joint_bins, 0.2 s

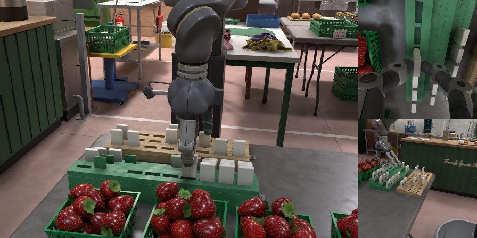R joints -35 85 -54 64 47 72 137, 737 105 130, 0 0 -100, -100 -4 0, 8, tips 0 -18 176, 30 113 166, 0 14 179, -30 116 165. Torso joints 924. Base. Camera 1423 217 500, -91 -18 -38, -20 98 2

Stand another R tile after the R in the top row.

128 128 128 129 129 126 127 0 128 128 128 128 128 128 128 128 128 128 128 128 128 128 128 128
